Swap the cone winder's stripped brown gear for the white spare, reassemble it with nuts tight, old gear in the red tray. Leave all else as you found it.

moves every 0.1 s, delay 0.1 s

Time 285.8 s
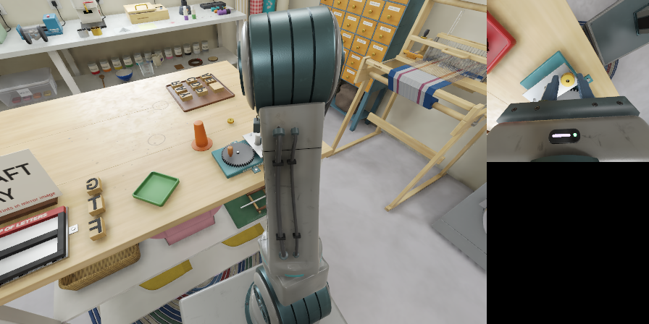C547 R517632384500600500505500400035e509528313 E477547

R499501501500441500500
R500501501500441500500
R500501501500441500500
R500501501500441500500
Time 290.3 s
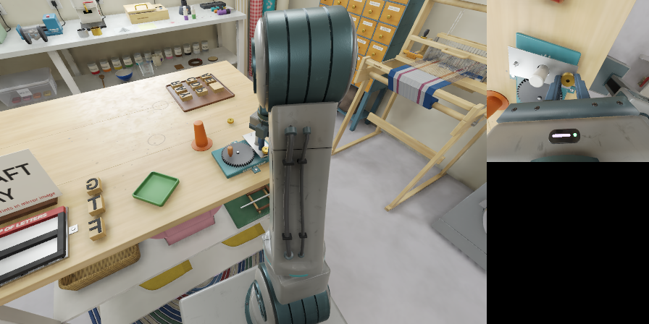C547 R517632384500600500570500429026e512528313 E477547

R499501501500559500500
R499501501500560500500
R499501501500560500500
R500501501500559500500
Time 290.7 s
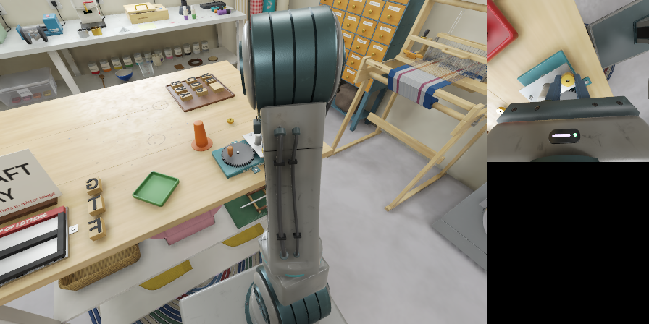C547 R517632384500600500495500400026e509528313 E477547

R500501501500559500500
R500501501500559500500
R500501501500556500500
R500501501500536500500
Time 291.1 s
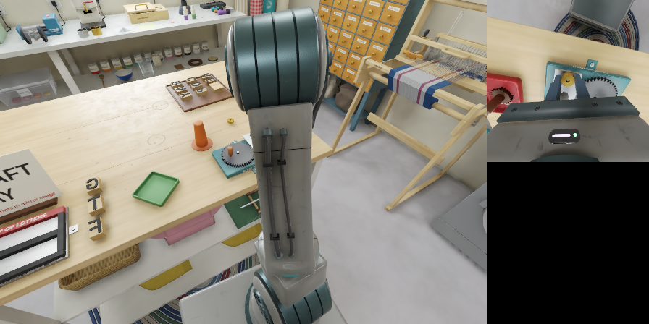C547 R517632384500600500422500437026e506528313 E477547

R499501501500515500500
hold
hold
R500501501500498500510
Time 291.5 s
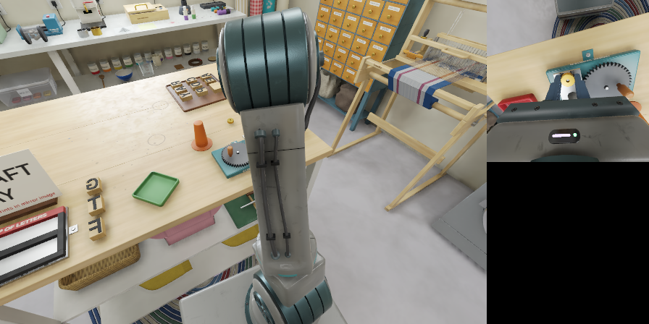C547 R517632384500600500406500465026e504529313 E477547

R500501501500494500509
R500501501500475500500
R499501501500455500500
R500501501500444500500
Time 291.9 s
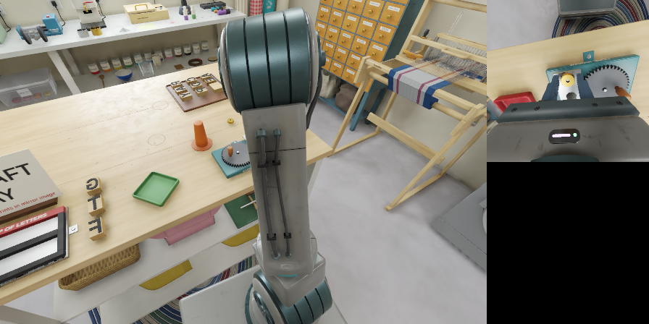C547 R517632384500600500412500452035e505529313 E477547

R500501501500441500500
R500502502500441500500
R500502502500441500500
R500501501500441500500
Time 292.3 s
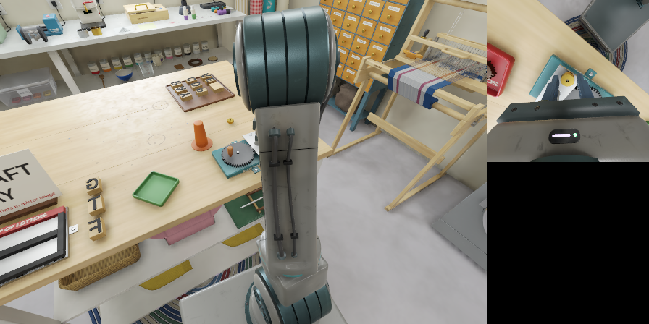C547 R517632384500600500474500403035e508528313 E477547

R500501501499441500500
R499501501499441500500
R499502501500441500500
R500501501500441500500
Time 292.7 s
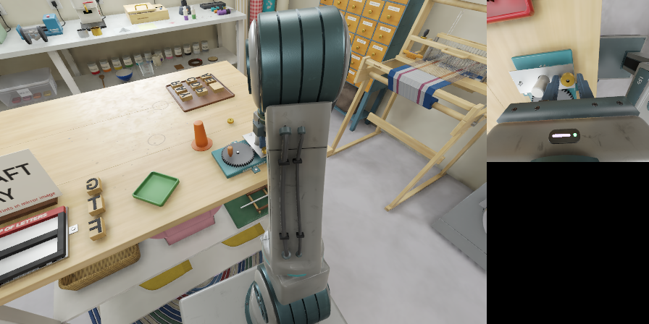C547 R517632384500600500545500411035e511528313 E477547

R500501501500441500500
R500501502500441500500
R500501501500441500500
R500501501500441500500
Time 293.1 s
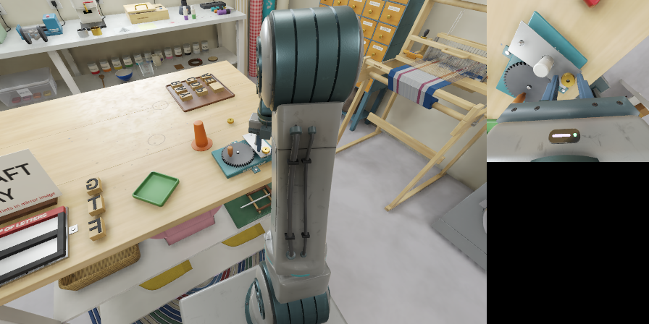C547 R517632384500600500599500483035e514527313 E477547

R499502501500441500500
R499502501500441500500
R500502501500441499500
R500501501500441499500
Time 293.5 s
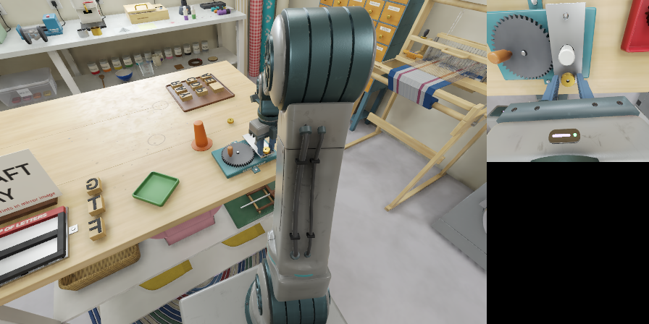C547 R517632384499600500579500562035e517527313 E477547

R500501501499441500500
R499501501499441500500
R500502501500445500500
R499502501500464500500
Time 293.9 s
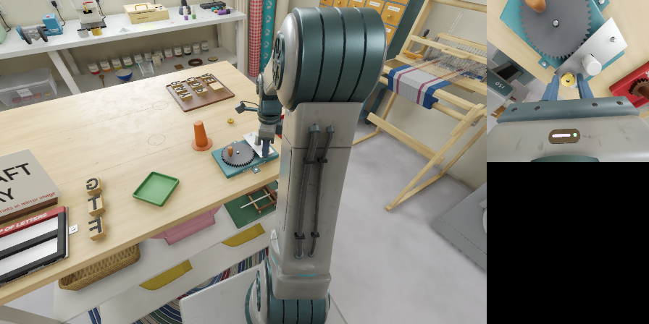C547 R517632384500600500518500598035e519527313 E477547

hold
hold
R500501501500500500465
hold
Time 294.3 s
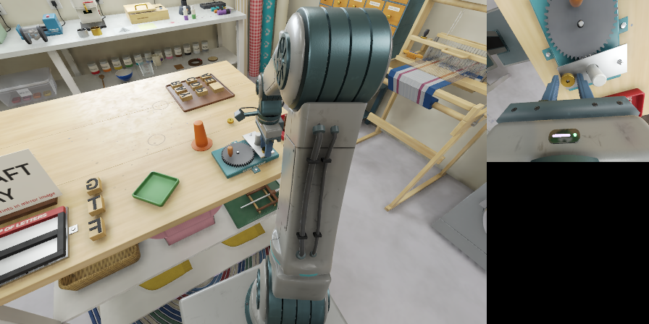C547 R517632384500600500476500597035e520527313 E477547

hold
hold
R500501501500504500500
R500501501500522500500
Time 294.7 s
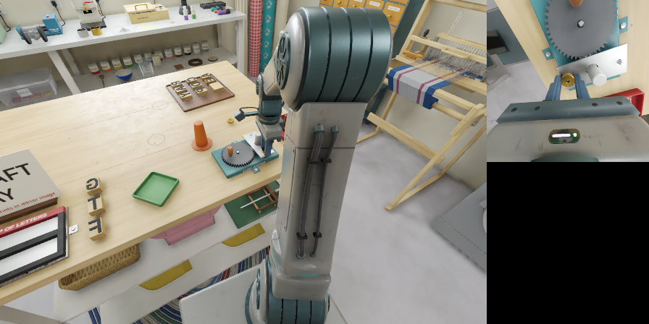C547 R517632384500600500476500597026e520527313 E477547

R500501501500542500500
R500501501500554500500
R500501501500556500500
R500501501500556500500
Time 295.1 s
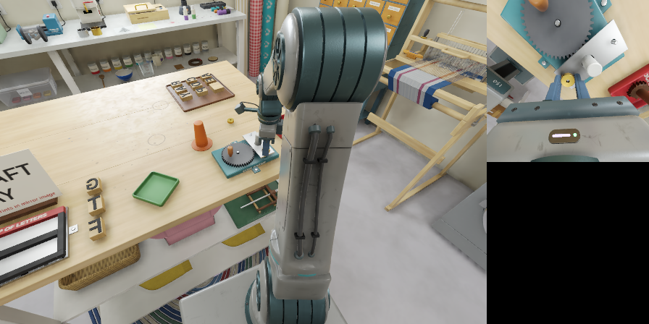C547 R517632384500600500524500597026e519527313 E477547

R500501501500556500500
R500501501500557500500
R500501501500557500500
R500501501500556500500
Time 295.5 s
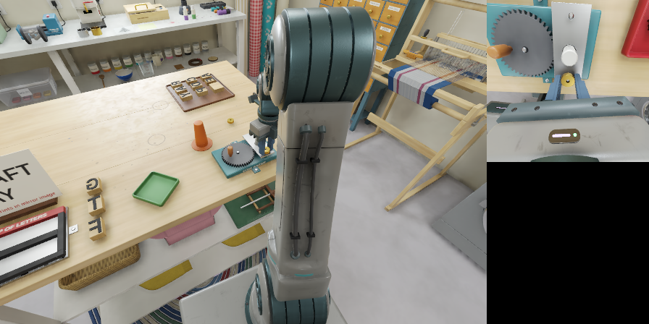C547 R517632384500600500586500551026e516527313 E477547

R500501501500556499500
R499501501500556499500
R499501501500556499500
R499501501500556500500
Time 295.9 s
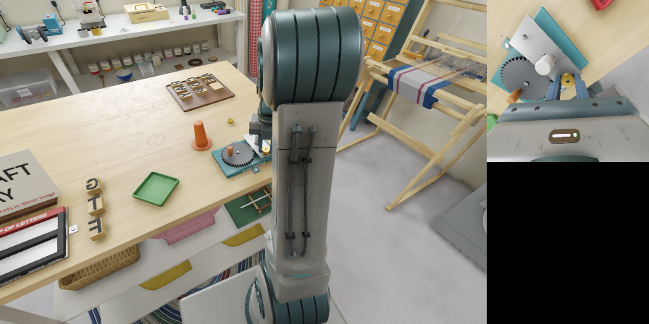C547 R517632384500600500597500475026e514528313 E477547

R499501501500556500500
R499501501500556499500
R499501501500556499500
R499501501500556500500
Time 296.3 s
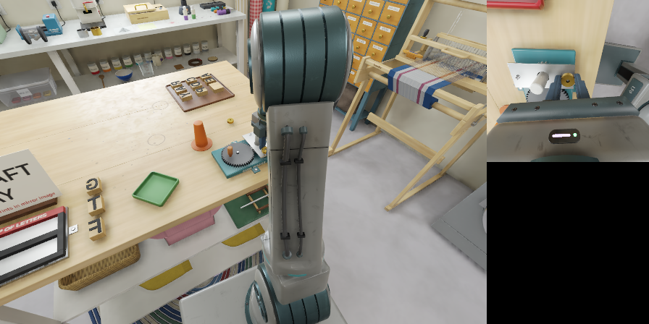C547 R517632384500600500550500413026e511528313 E477547

R499501501500554500500
R499501501500542500500
R500501501500529500500
R500501501500521500500
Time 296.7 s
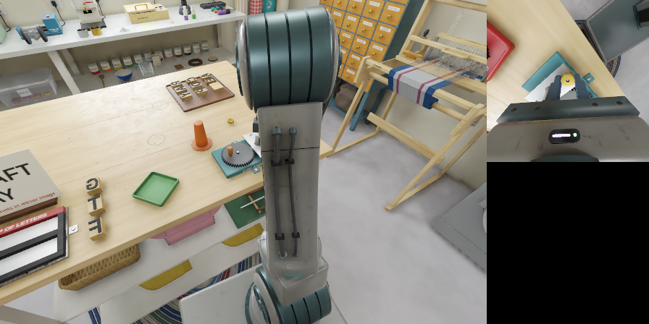C547 R517632384500600500482500402025e508528313 E477547

R500501501500519500500
R500501501500513500500
hold
hold
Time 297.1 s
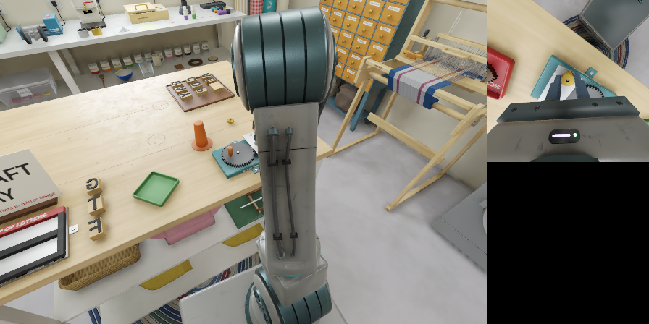C547 R517632384500600500459500409026e508528313 E477547

R500501501500501500510
hold
hold
hold
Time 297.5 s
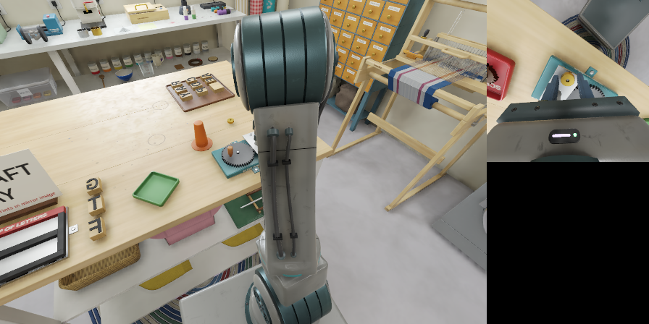C547 R517632384500600500458500409035e508528313 E477547

R500500501
R500494501
R500485501
R500476501
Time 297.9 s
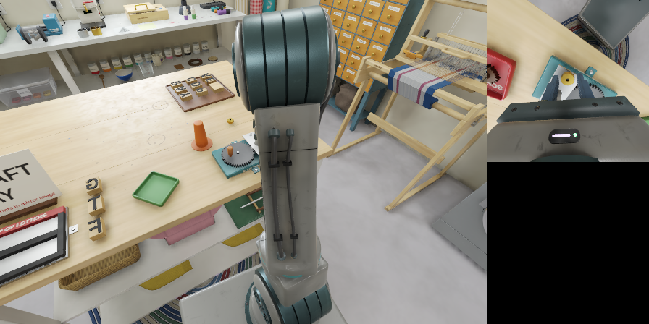C547 R517630384500600500457500410035e508528312 E477547

R499471502500497500500
R498469503499484499500
R496470506499468499500
R490476517500455500500
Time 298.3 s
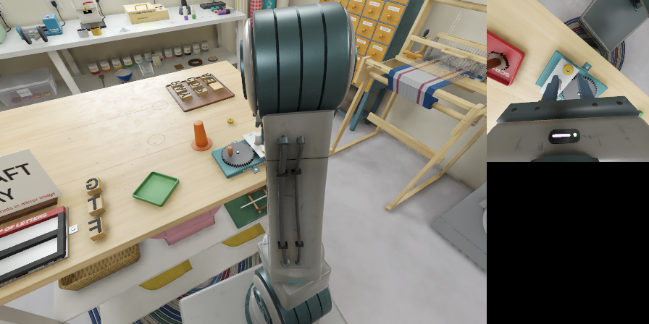C547 R516618385500600500471500404035e510526308 E477547

R484484530500448500505
R478493540499446500500
R475499543499445500500
R475502543500445500500
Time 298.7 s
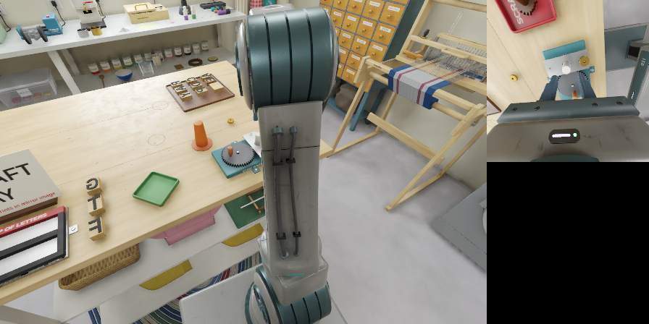C547 R510611397500600500541499409040e508528314 E477547

R475502542500445500500
R475502543500445500500
R475503543500445500500
R475505543500446500500
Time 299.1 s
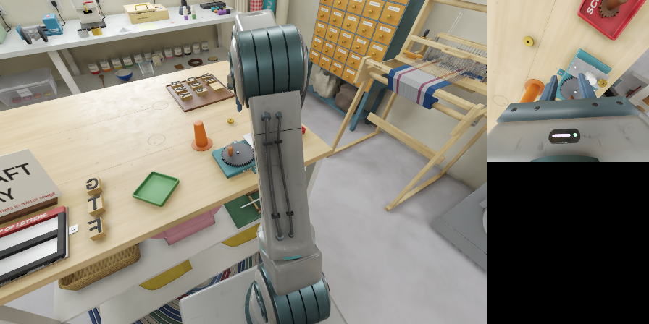C547 R500612414500600500593499464040e506536329 E477547

R475507542500446500500
R476512540500445500500
R478516538500445501500
R481522532500445501500
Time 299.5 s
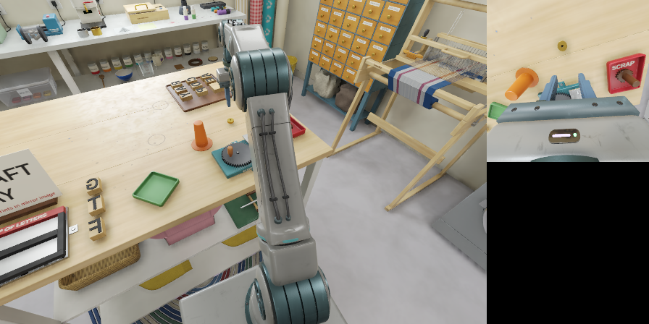C547 R490615429500600499592500540040e505549345 E477547

R486527526500446500500
R491531517500445500500
R495533510500445500500
R498532505500445500500
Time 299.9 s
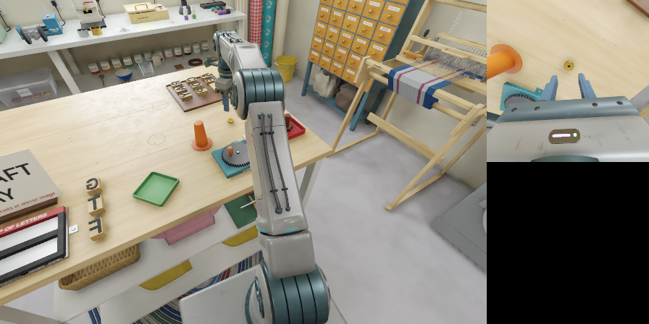C547 R485626438500600499538501593040e505562355 E477547

R499529502500448500500
R499523502500460500500
R499517502500474500500
R499510502500487501500
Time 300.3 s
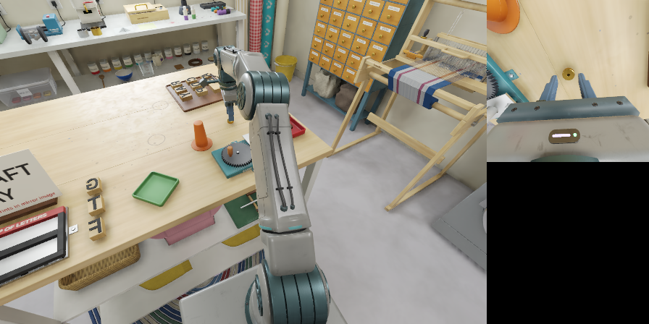C547 R485636438500600500475500597040e508565358 E477547

hold
hold
hold
R500507502
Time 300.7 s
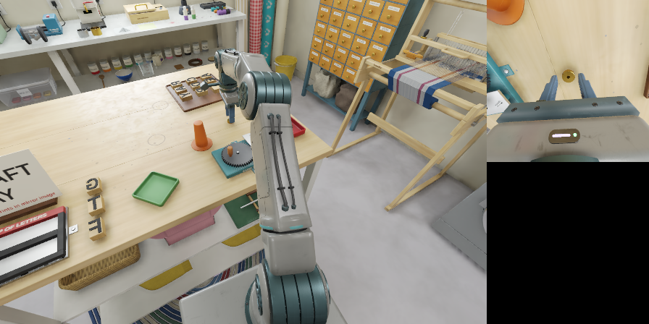C547 R485637438500600500468500595040e509565358 E477547

R500512503
R500513503500500499500
R499511503
hold
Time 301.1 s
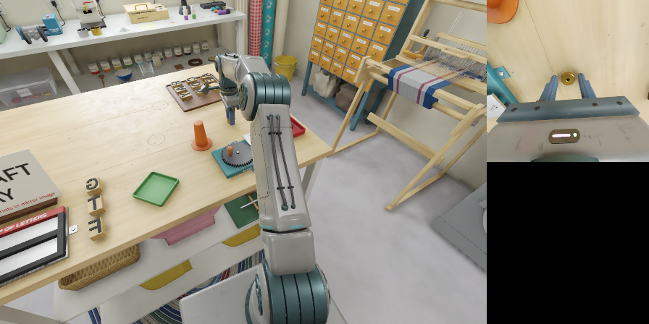C547 R485641439500600500468500595040e509566359 E477547

R499504502
hold
R499501502500500500460
hold
hold
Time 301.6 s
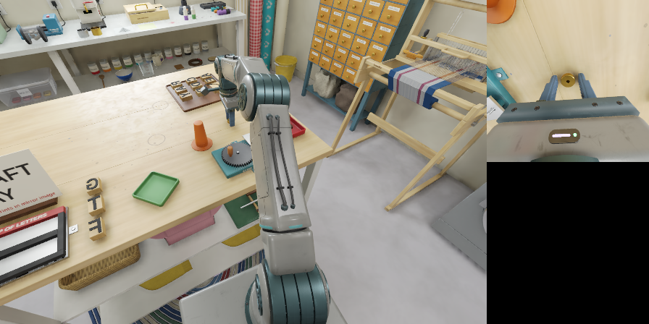C547 R485642439500600500468500595032e509566359 E477547

hold
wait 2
R500494501
R501485500
R503476496
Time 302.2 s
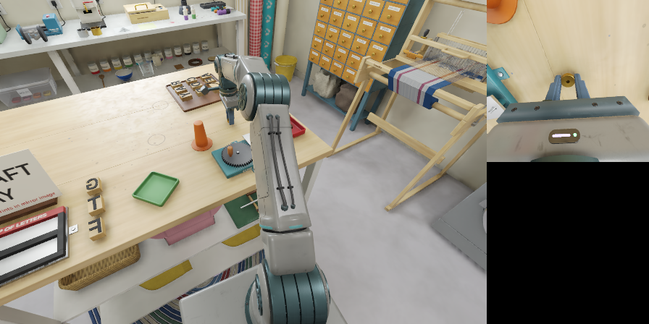C547 R485640438500600500468500595026e509566359 E477547

R506473492
R511474484
R515477477
R519483470
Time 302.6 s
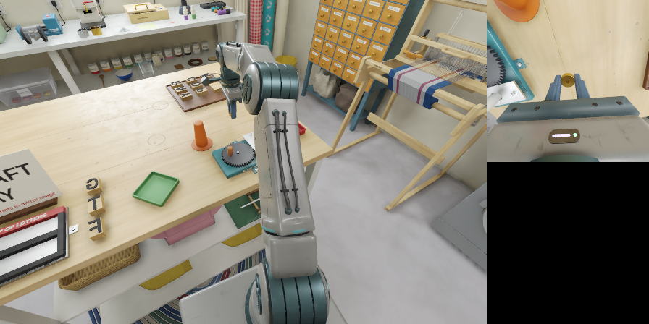C547 R487631434500600500468500595026e511559354 E477547

R521489465
R523494463
R523497463
R522502465
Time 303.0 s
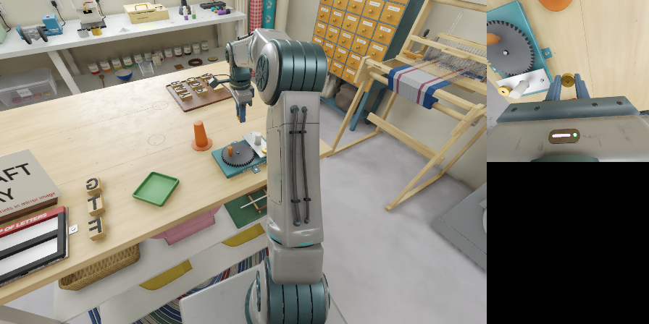C547 R497625419500600501468500595026e516544341 E477547

R520506468
R514510478
R507511489
R502509497
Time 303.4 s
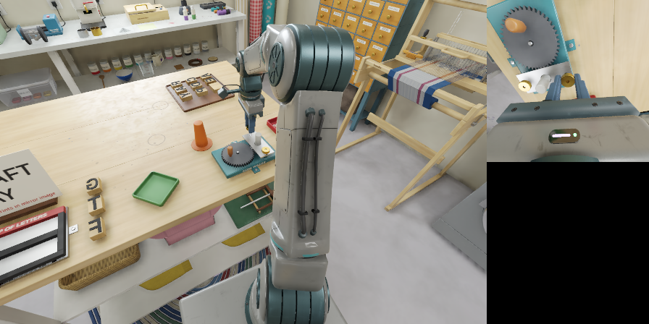C547 R504627407500600500468500595026e520536331 E477547

hold
R500501501
hold
hold
hold
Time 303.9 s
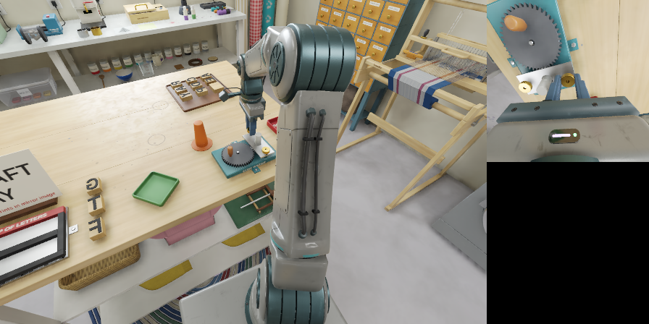C547 R505628406501600500468500595026e521536330 E477547

hold
R499502502
R500504502
R500506502
R500507501
R499507501
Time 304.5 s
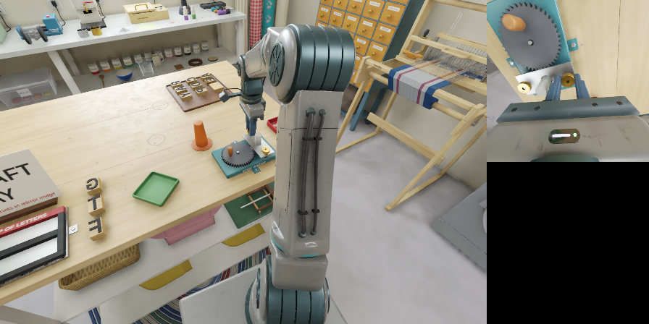C547 R505629406501600500468500595026e521536331 E477547

R499507501
R499506501
hold
hold
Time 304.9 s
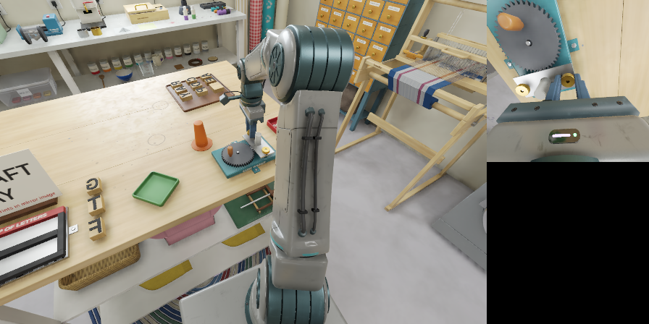C547 R505631406501600500468500595026e521537331 E477547

R499502502500524501500
R499502502500547501500
R499502502500559500500
R500502502500559500500
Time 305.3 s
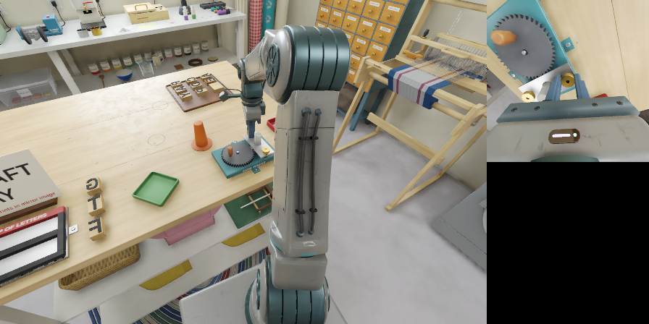C547 R505631406500600500498500600026e519537331 E477547

R500502502500559500500
R500502502500559500500
R500502502500559500500
R500502502501559500500
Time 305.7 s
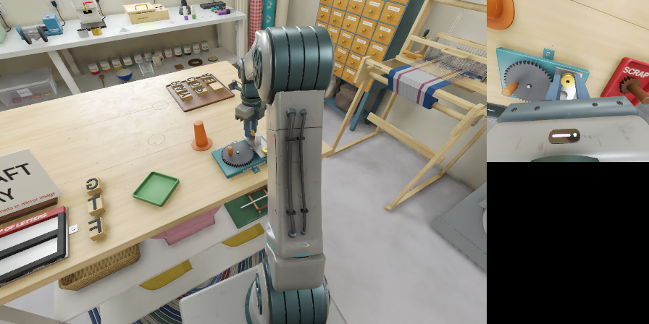C547 R505631406500600500573500569026e514537331 E477547

R500502502501559500500
R499502502500559500500
R499502502500559499500
R499502502500559500500
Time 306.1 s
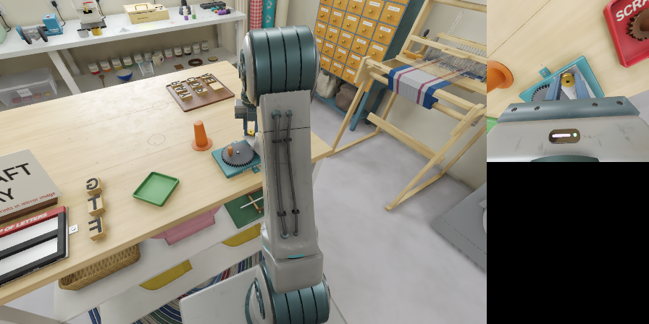C547 R505631406500600500600500503026e509537330 E477547

R499502502500560500500
R500502502500560500500
R499502502500559500500
R499502501500559499500
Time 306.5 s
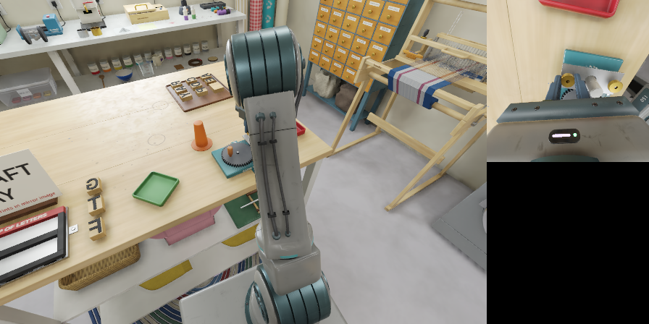C547 R505631406500600500561500421026e504537330 E477547

R499502501500559500500
R499502502500559500500
R499502502500559500500
R499502502500559500500
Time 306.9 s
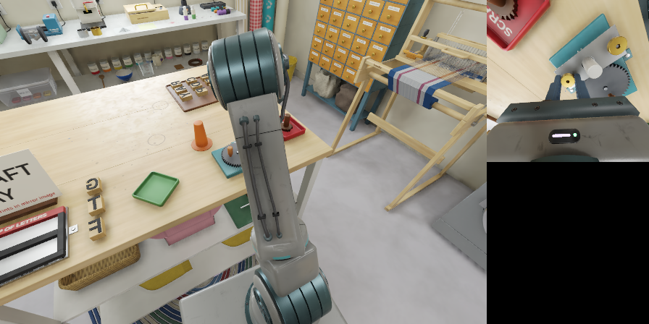C547 R505632406500600500482500402026e498538329 E477547

R499502502500559499500
R499501502500555499500
R499501502501536500500
R499501502501515500500
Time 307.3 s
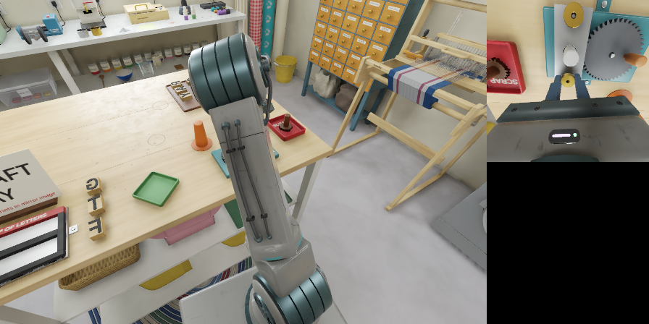C547 R505632406500600499416500445026e492540329 E477547

hold
hold
R499502502500498500510
R499502502500494500500
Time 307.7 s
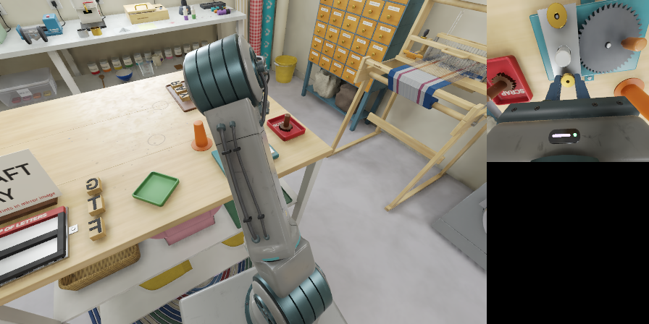C547 R505632406500600500410500457026e491540329 E477547

R500502502500475500500
R501501501500455500500
R501500501500443500500
R500501501500441500500
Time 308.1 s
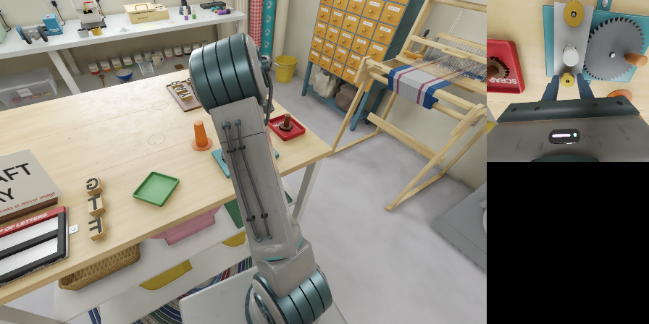C547 R505632406500600500428500430036e494540329 E477547

R499501501500441500500
R499501501500441500500
R499501502500441500500
R500502502500441500500
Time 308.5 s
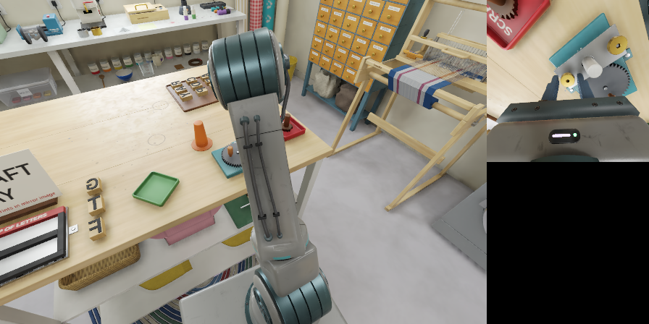C547 R505631406500600500503500400036e500538329 E477547

R500501502500441500500
R500501501500441500500
R499501501499441500500
R499502501499441499500
